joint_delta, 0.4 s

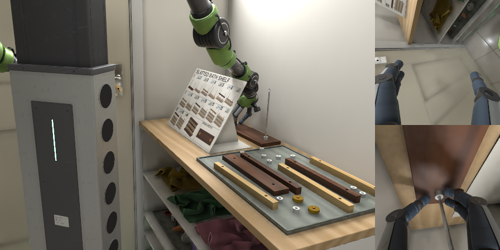R joints 20 33 30 15 -26 -165, 660 -360 36, 13 37 -92, -79 59 13, 26, tips 0 -22 145, 12 20 146, -12 21 147. L joints -9 -48 111 0 -53 -1, 237 193 65, 75 -13 -64, -63 11 -77, 126, tips 0 75 145, 12 -74 147, -12 -74 147. Torso joints 790. Base. Camera -929 -583 475, 92 27 -28, 29 -96 2

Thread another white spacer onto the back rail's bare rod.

R513443629480428520502t500498501i500500500m500501500 L499500500500500501500t500500500i500500500m500500500 B500500500
